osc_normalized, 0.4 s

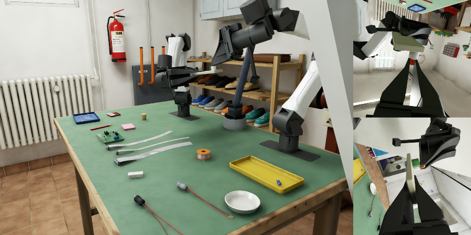R 240 49 265, -7 98 18, 1 -18 98, 8. L 243 121 304, 28 -92 -29, 96 28 3, 9. Camera 870 774 372, -56 -78 -27, -81 59 -3

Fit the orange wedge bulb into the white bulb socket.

[-0.012, -0.001, -0.003, -0.001, -0.017, 0.012, 1.00, -0.026, 0.005, -0.011, -0.041, -0.130, -0.025, 0.90]
